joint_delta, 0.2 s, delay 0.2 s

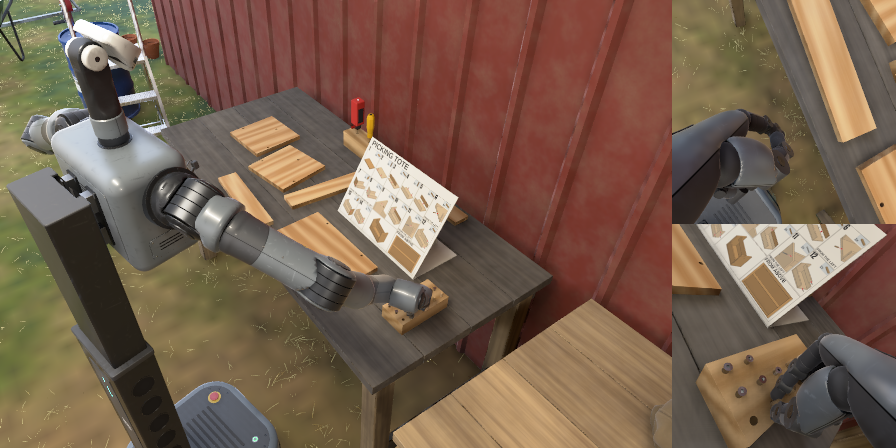R joints 28 67 -70 76 76 -7 2, 550 -435 844, 4 2 -100, 96 28 5, 0, tips 16 38 123, 24 55 125, 6 44 67, -13 41 59. L joints -13 71 -41 116 41 -30 134, 387 273 881, 24 -81 -54, -22 -59 78, 0, tips 35 -78 94, 29 -109 121, 6 -41 65, -13 -37 60. Torso joints 839. Base. Camera -310 -989 2048, 54 53 -66, 70 -72 -1

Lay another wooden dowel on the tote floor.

R486516523525466487529500t502507498i499493498m500500499r500500499 Lt500500500i500500500m500500501r500500500 B500500500
